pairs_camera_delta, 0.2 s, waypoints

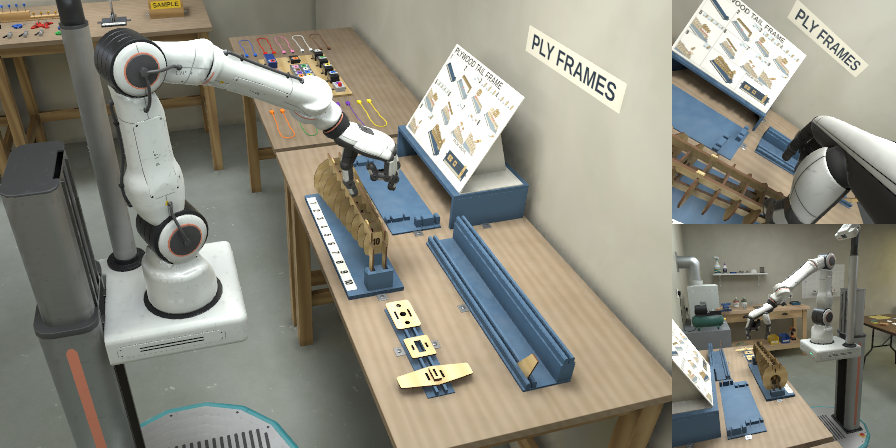R 90 -92 1602, 8 82 57, 98 -17 11, 47, tips 22 19 176, 21 113 178, 9 62 105, -14 57 94, -31 56 84. Base. Camera 1051, 0 -83 -56

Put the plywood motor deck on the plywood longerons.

position x=+17 y=+33 z=-42 rotation rx=-0.3 ry=+2.7 rz=-0.6 grip=-1 thumb thumb_x=+0 thumb_y=+1 thumb_z=+0 index index_x=+0 index_y=+1 index_z=+0 middle middle_x=+0 middle_y=+0 middle_z=+0 ring ring_x=+0 ring_y=+0 ring_z=+0 little little_x=+0 little_y=-1 little_z=+0 | base forward=+0 left=+0 turn_left=+0.0
